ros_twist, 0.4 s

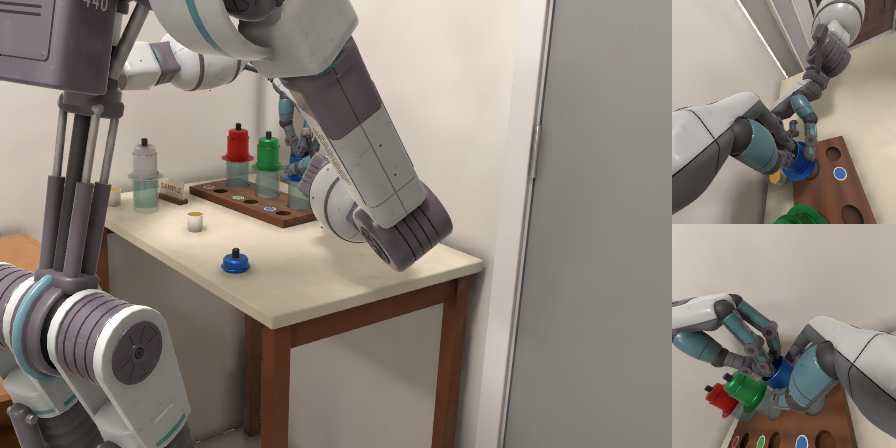R 797 211 113, 33 91 -25, 94 -35 0, 29, tips 22 22 153, 22 90 154, 9 54 81. L 796 222 155, 0 0 -100, -2 100 0, 0, tips 22 -47 153, 34 -64 154, 9 -70 154. Base. Camera -803 -813 581, 82 48 -30, 51 -86 4

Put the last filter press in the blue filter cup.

right_twist: {linear: {x: 0.000, y: -0.002, z: -0.002}, angular: {x: 0.00, y: 0.00, z: 0.00}}
right_gripper: {position: 0.015}
right_thumb: {thumb_x: 0.000, thumb_y: 0.000, thumb_z: 0.000}
right_index: {index_x: 0.000, index_y: 0.000, index_z: 0.000}
right_middle: {middle_x: 0.000, middle_y: 0.003, middle_z: -0.002}
left_twist: {linear: {x: 0.006, y: -0.001, z: 0.002}, angular: {x: -0.01, y: -0.01, z: -1.61}}
left_gripper: {position: 0.000}
left_thumb: {thumb_x: 0.000, thumb_y: 0.000, thumb_z: 0.000}
left_index: {index_x: 0.000, index_y: 0.000, index_z: 0.000}
left_middle: {middle_x: 0.000, middle_y: 0.000, middle_z: 0.000}
cmd_vel: {linear: {x: 0.000, y: 0.000}, angular: {z: 0.000}}
